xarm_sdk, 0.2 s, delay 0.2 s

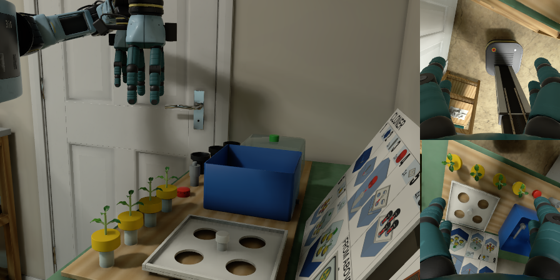R 460 -198 1146, 0 0 -100, 0 100 0, 112, tips 19 -66 131, 19 66 131, -19 66 131, -19 -66 131. L 372 166 1140, 0 0 -100, 0 -100 0, 112, tips 19 66 131, 19 -66 131, -19 -66 131, -19 66 131. Base. Camera 532 -897 1219, 6 97 -22, 100 -6 3
right.set_servo_cartesian([460.1, -198.3, 1145.9, 179.9, 0.1, 180.0])
right.set_gripper_position(850)
right.move_thumb(18.6, -65.8, 131.2)
right.move_index(18.6, 65.7, 131.2)
right.move_middle(-18.6, 65.7, 131.2)
right.move_ring(-18.6, -65.7, 131.2)
left.set_servo_cartesian([372.2, 166.0, 1139.8, -179.9, -0.1, 0.0])
left.set_gripper_position(850)
left.move_thumb(18.6, 66.1, 131.0)
left.move_index(18.6, -66.1, 131.1)
left.move_middle(-18.6, -66.1, 131.1)
left.move_ring(-18.6, 66.1, 131.0)
base.move(0.0, 0.0, 0.0)

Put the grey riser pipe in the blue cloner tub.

right.set_servo_cartesian([465.2, -197.3, 1143.8, 180.0, -0.1, 180.0])
left.set_servo_cartesian([377.3, 167.0, 1137.8, -180.0, 0.0, 0.0])
base.move(66.4, 19.7, -4.9)
